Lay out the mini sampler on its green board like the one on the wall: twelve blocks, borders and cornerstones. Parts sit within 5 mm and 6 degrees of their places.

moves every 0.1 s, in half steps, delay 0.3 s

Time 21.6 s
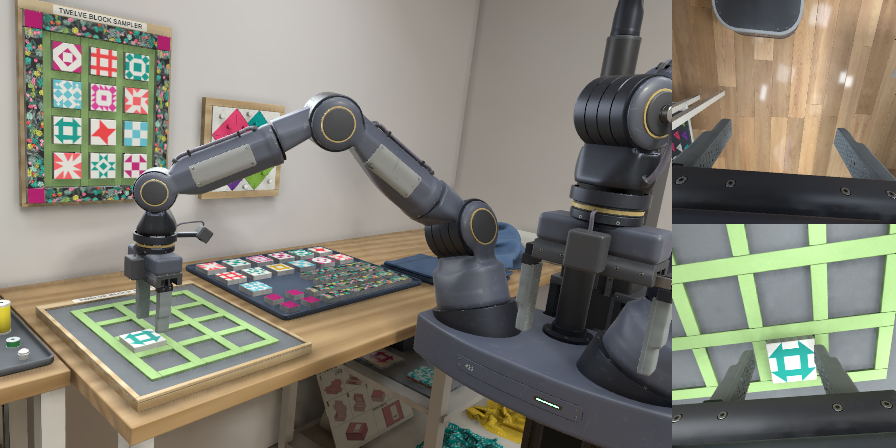C512 R431595469499600499566500425063e501501482 L567553375500600500570500428110e637471399

R545492613499526502500e526462546
R544492611499526502500e524468541
R542492610499526502500
R543494612499526502500
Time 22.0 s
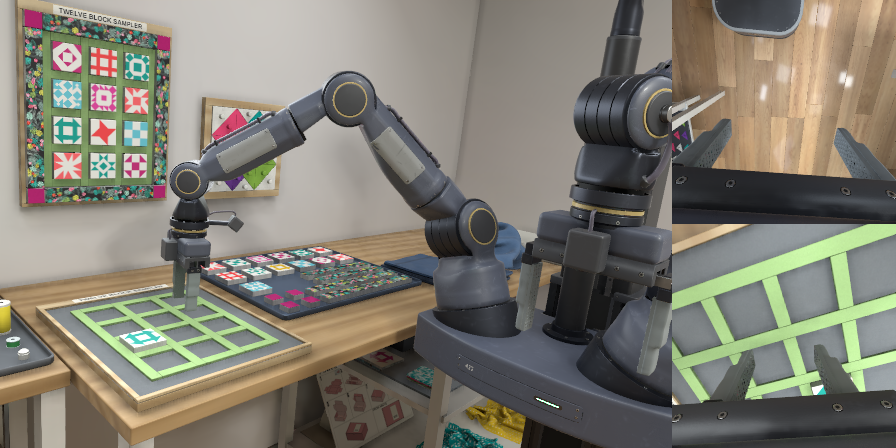C512 R440594491497600498551500414063e506491493 L567553375500600500570500428110e637471399

R543496612499526502500
R544494611499526502500
R545494613499526502500
R544496611501524503500
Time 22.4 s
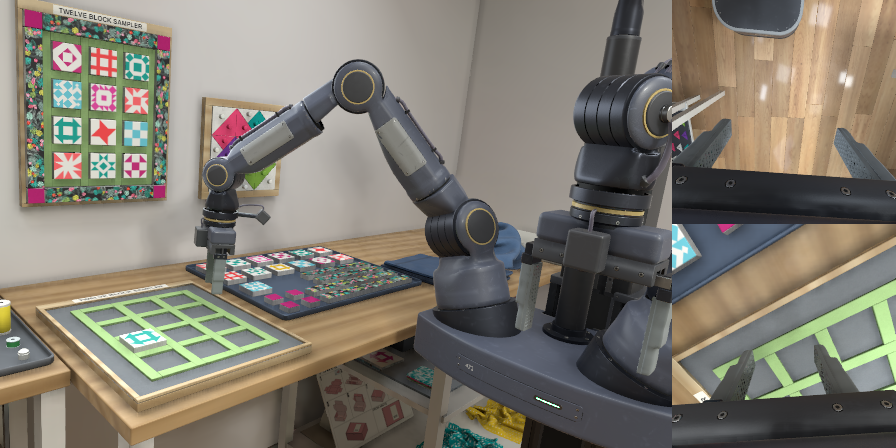C512 R448593514496600498534500406063e511486503 L567553375500600500570500428110e637471399

R545498613501526503500
R544496611501526503500
R543496612499526502500
R543498612499526502500
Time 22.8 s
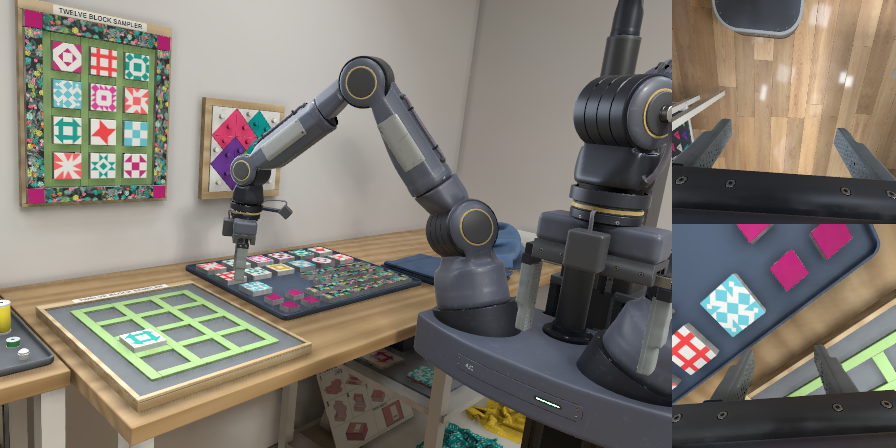C512 R457592537494600499517500401063e515484512 L567553375500600500570500428110e637471399

R543498612501526503500
R545498613501528503500
R544500611501526503500
R544502611501526503500
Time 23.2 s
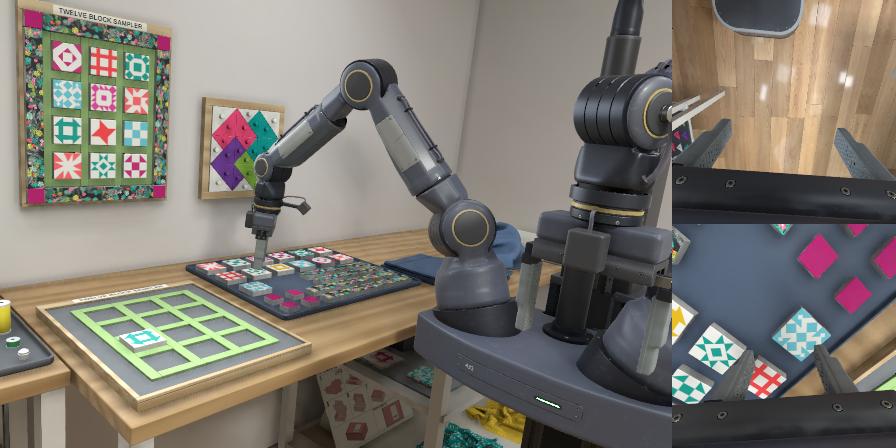C512 R465592560492600500498500400063e516485520 L567553375500600500570500428110e637471399

R543500612501526503500
R545500613501528503500
R543502612501526503500e484538546
R544504611501526503500
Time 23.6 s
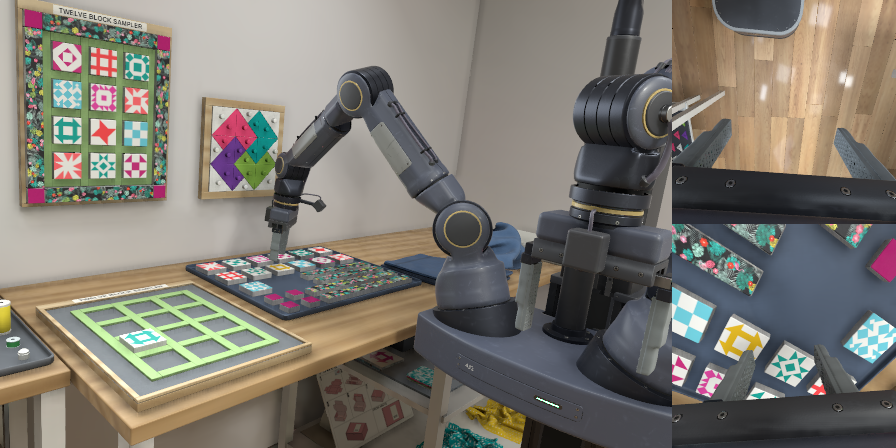C512 R473593583490600502479499402063e514489528 L567553375500600500570500428110e637471399

R544504611503526504500
R544504611503526504500
R544504611501526503500
R544506611502526501500
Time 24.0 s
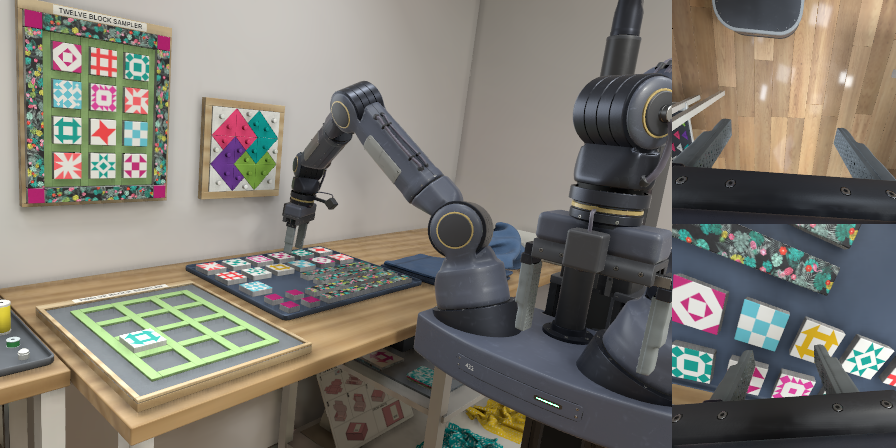C512 R482594606489599504461499408063e511498539 L566553375500600500570500428110e637471399

R545510613504526502500
R544512611503526504500
R539514597503524504500
R534514581502520501500
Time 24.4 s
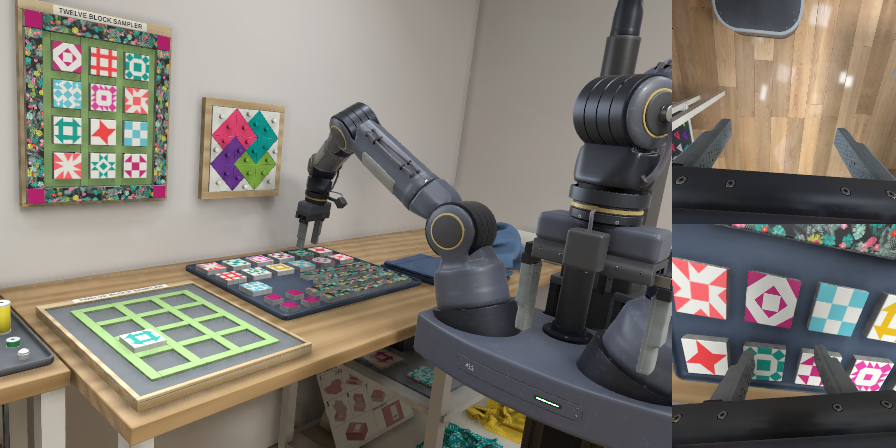C512 R491595629489599507444500417063e513510553 L567553375500600500570500428110e637471399

R523516558502514501500
R516516539502508501500
R508510520501504503500
hold
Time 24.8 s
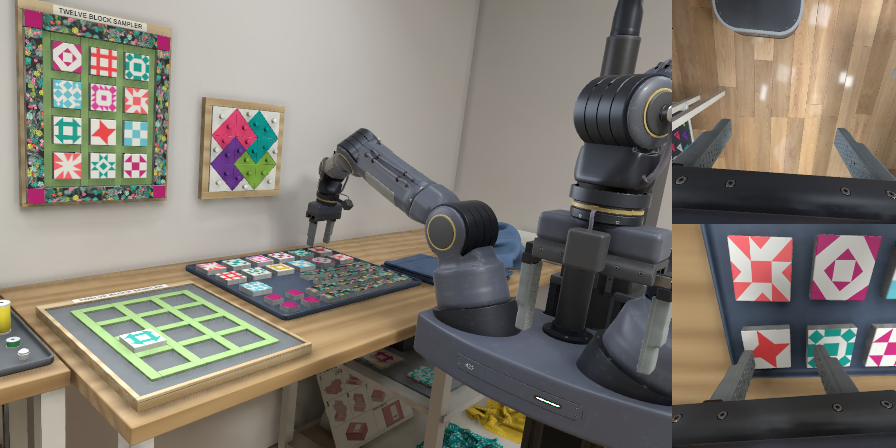C512 R497599646490599509433500426063e519523566 L567553375500600500570500428110e637471399

R500498500
hold
hold
R503498499
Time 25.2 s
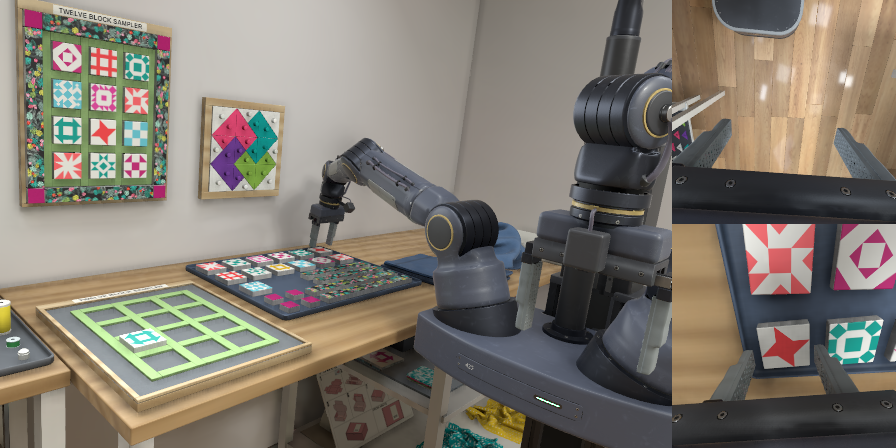C512 R498600649489599510432499427063e520526568 L567553375500600500570500428110e637471399

hold
R503502499
R501512498
R502520496
R502520496
R503514499
hold
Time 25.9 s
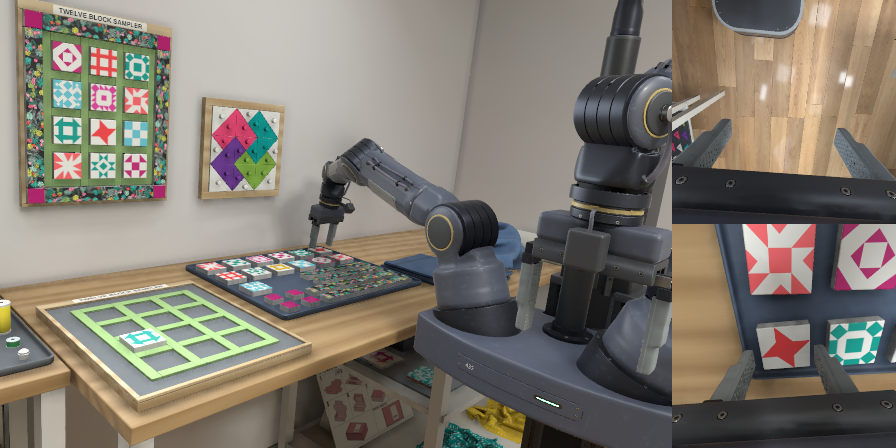C512 R498602649489599510432499427063e520527568 L567553375500600500570500428110e637471399

R502500501
hold
R503498499500500500488
hold
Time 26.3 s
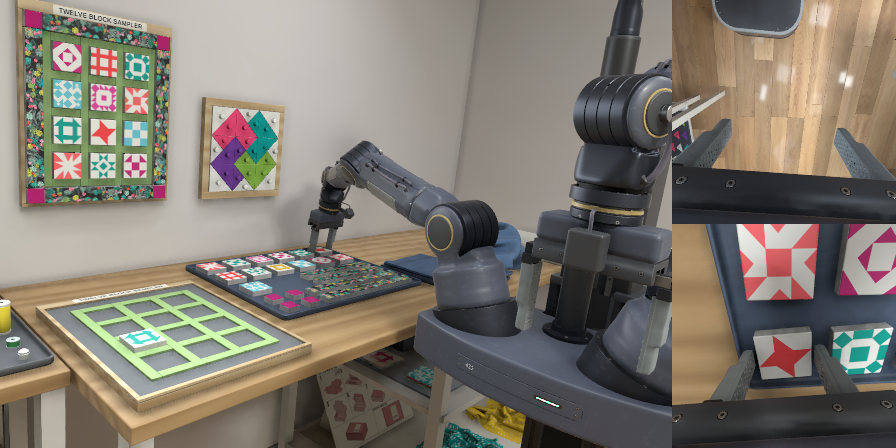C512 R498605649489599510432499427063e520528569 L567553375500600500570500428110e637471399

hold
R501498498
hold
hold
hold
